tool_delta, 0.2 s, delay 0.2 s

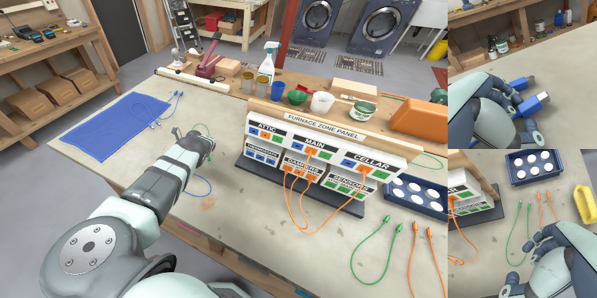R 499 333 91, -78 58 25, 63 72 29, 20, tips 13 17 91, 14 62 92, 5 37 62, -8 34 55. L -267 681 499, -52 82 26, 47 1 88, 13, tips 14 -21 90, 14 -58 91, 5 -36 62, -8 -34 55. Base. Head 32 49. Camera 680, 0 75 66, 100 0 0

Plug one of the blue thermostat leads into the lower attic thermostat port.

R500500500500500500501t500500500i500500500m501500500r500500500 L500500500500500500497t500497500i500503500m500500500r500500500 B500500500 E499500
